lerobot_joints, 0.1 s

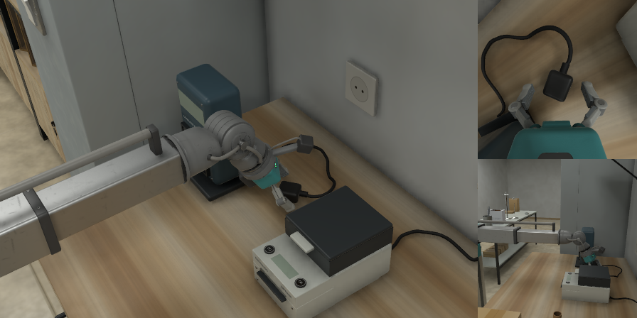R joints -91 193 197 -7 -59 33, 45 971 31, 9 52 -85, 87 -45 -18, 70. Torso joints 598. Camera 796 472 838, -69 37 -63, 52 85 -8
{"j1.pos": -91.5, "j2.pos": 192.8, "j3.pos": 197.2, "j4.pos": -6.9, "j5.pos": -59.0, "j6.pos": 33.4, "grip.pos": 100, "t1.pos": 597.7}

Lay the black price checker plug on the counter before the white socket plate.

{"j1.pos": -91.5, "j2.pos": 192.9, "j3.pos": 197.3, "j4.pos": -7.0, "j5.pos": -59.0, "j6.pos": 33.4, "grip.pos": 100, "t1.pos": 610.7}
